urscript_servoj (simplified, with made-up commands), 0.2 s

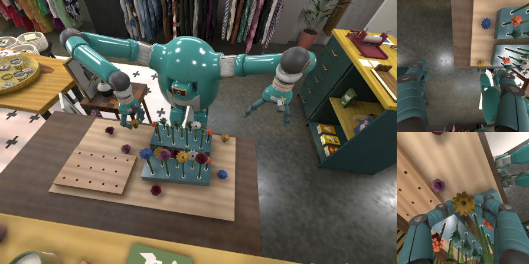R joints 133 69 -98 112 -65 80 89, 442 -157 162, 0 0 -100, -91 41 0, 33, tips 0 -25 145, 12 26 146, -12 25 146. L joints 136 94 -84 91 -66 115 -60, 426 395 324, 0 0 -100, 0 -100 0, 126, tips 0 75 145, 12 -74 147, -12 -74 147. Torso joints 433. Base. Camera 934 208 823, -61 -8 -79, -19 98 5
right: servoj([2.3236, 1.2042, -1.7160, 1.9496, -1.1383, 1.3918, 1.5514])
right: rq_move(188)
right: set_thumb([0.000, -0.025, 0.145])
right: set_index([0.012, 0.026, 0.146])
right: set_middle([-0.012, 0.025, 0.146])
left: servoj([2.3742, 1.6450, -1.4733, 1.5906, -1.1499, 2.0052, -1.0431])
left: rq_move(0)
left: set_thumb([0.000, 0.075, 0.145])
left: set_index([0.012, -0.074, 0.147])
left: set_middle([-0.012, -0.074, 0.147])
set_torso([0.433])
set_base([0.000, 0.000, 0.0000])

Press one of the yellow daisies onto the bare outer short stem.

right: servoj([2.3730, 1.1336, -1.6460, 1.9545, -1.0775, 1.4359, 1.5064])
right: rq_move(219)
right: set_thumb([0.000, -0.013, 0.142])
right: set_index([0.012, 0.016, 0.144])
right: set_middle([-0.012, 0.016, 0.144])
left: servoj([2.3743, 1.6460, -1.4730, 1.5912, -1.1497, 2.0050, -1.0432])
